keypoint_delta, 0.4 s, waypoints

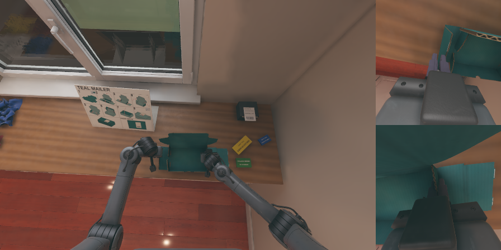R 119 961 182, -1 93 38, 100 0 2, 6. L -177 870 157, 0 100 0, 100 0 -1, 9. Base. Head 0 69. Camera 1720, 0 93 36, 100 0 0

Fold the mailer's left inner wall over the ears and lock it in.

R500506498505498503493498503 L524495500547500499456500501 B500500500 E501500
